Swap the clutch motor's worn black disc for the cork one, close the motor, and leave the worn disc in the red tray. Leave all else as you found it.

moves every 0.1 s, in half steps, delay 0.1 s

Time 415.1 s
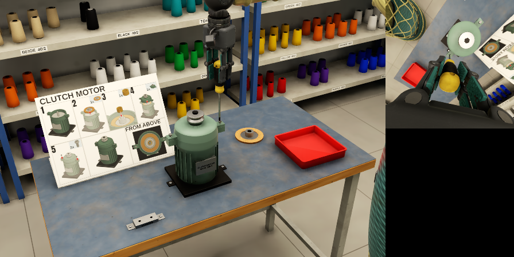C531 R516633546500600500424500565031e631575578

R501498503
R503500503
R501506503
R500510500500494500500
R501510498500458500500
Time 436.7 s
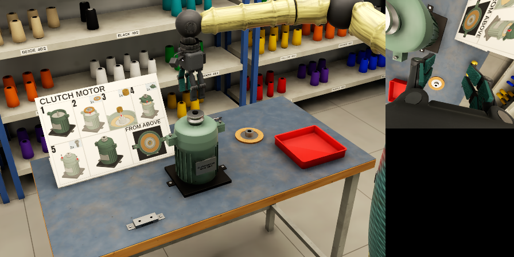C531 R495658569500600501454499589072e615597579

R504448409
R504448409
R505448408
R506454410e487478490
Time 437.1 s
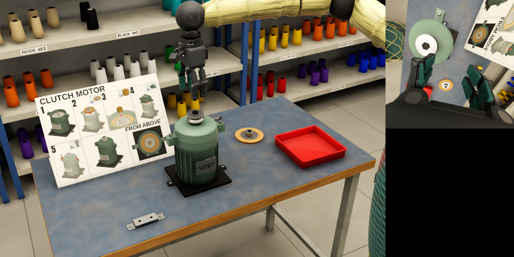C531 R497648552500600501454499589072e613589577

R503486420
R503522435
R501538463
R500536487
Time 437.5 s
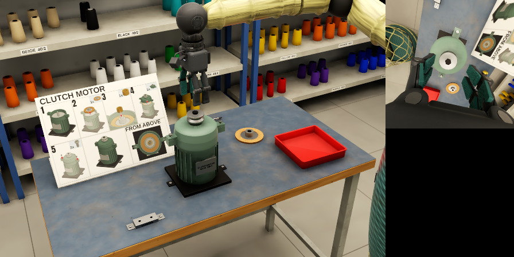C531 R497649539500600501454499589072e611589576

R501522498
hold
hold
hold
hold
